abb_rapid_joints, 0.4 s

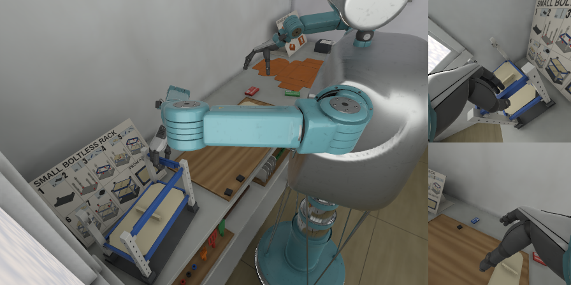R joints 57 91 -54 133 69 -50 67, 412 -301 354, 8 39 -92, 99 -15 2, 96, tips 15 -12 123, 21 106 124, 4 106 125. L joints 98 31 -111 86 72 -101 148, 519 281 255, 6 0 -100, 3 -100 0, 26, tips 16 -27 124, 21 -68 126, 4 -68 125. Torso joints 404. Base. Camera 54 698 835, 40 -65 -65, -88 -48 -6
T_ROB_R: MoveAbsJ [57.0,90.9,-53.5,133.3,69.0,-50.3,66.9], vmax, fine, tool0;
T_ROB_R: g_MoveTo 96.0;
T_ROB_R: Set_thumb [15.1,-12.0,123.1];
T_ROB_R: Set_index [21.2,105.6,124.3];
T_ROB_R: Set_middle [4.1,106.3,125.3];
T_ROB_L: MoveAbsJ [97.7,30.9,-110.6,85.9,72.2,-101.3,147.7], vmax, fine, tool0;
T_ROB_L: g_MoveTo 26.0;
T_ROB_L: Set_thumb [15.6,-26.8,124.4];
T_ROB_L: Set_index [20.8,-68.0,126.0];
T_ROB_L: Set_middle [3.8,-67.5,125.4];
Set_torso [404.1];
Set_base [0.0,0.0,0.0];

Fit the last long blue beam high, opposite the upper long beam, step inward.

T_ROB_R: MoveAbsJ [57.0,91.0,-53.5,133.4,69.0,-50.3,66.9], vmax, fine, tool0;
T_ROB_R: Set_thumb [15.0,-12.0,123.1];
T_ROB_L: MoveAbsJ [100.2,32.2,-109.5,88.5,72.7,-103.2,145.8], vmax, fine, tool0;
T_ROB_L: g_MoveTo 29.3;
T_ROB_L: Set_thumb [14.7,-24.4,124.2];
T_ROB_L: Set_index [20.7,-69.0,125.2];
T_ROB_L: Set_middle [3.9,-68.5,125.4];
